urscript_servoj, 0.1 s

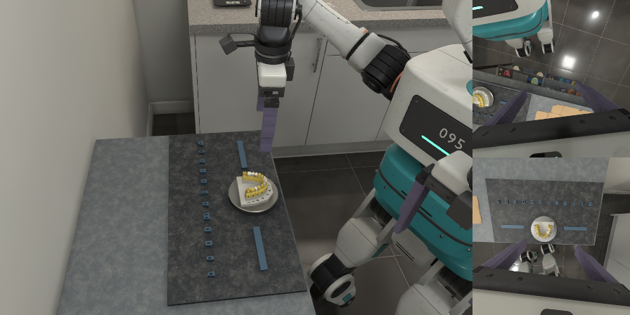R joints 137 61 -109 115 -61 101 83, 360 -279 1070, 0 0 -100, -50 -86 0, 128. L joints 121 39 -82 115 124 -103 82, 322 137 1094, 0 0 -100, 0 100 0, 128. Torso joints 317. Camera 746 226 1584, -38 -61 -70, -86 51 3
servoj([2.3866, 1.0613, -1.8972, 2.0012, -1.0582, 1.7688, 1.4549]) # right
rq_move(1) # right
servoj([2.1140, 0.6827, -1.4368, 2.0147, 2.1702, -1.7958, 1.4310]) # left
rq_move(0) # left
set_torso([0.317])

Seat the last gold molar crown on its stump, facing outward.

halt
